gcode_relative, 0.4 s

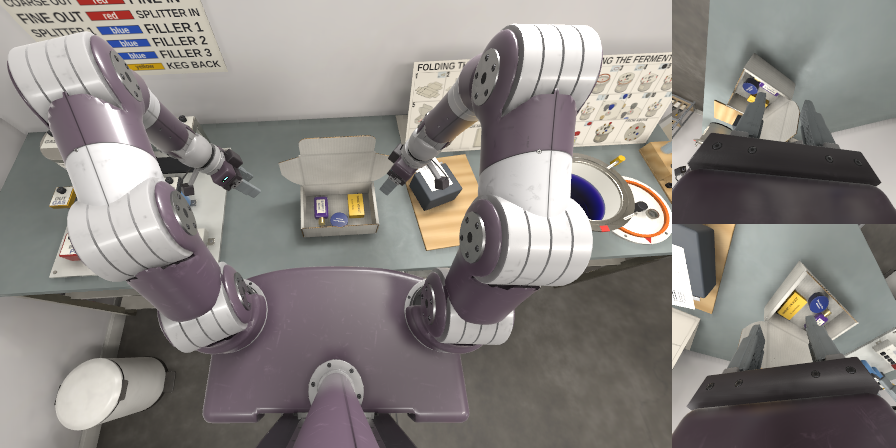R 416 -153 215, 9 21 -97, -80 60 6, 59. L 409 230 211, 8 -42 -90, 87 48 -15, 50. Base. Head 0 66. Camera 2 0 867, 40 0 -91, 0 -100 0

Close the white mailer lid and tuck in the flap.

T1 G91 G1 X39.9 Y-16.8 Z29.2 A2.5 B-7.0 C16.3 S58.8
T2 G91 G1 X42.4 Y-34.0 Z20.6 A-1.2 B-7.7 C-12.5 S52.6
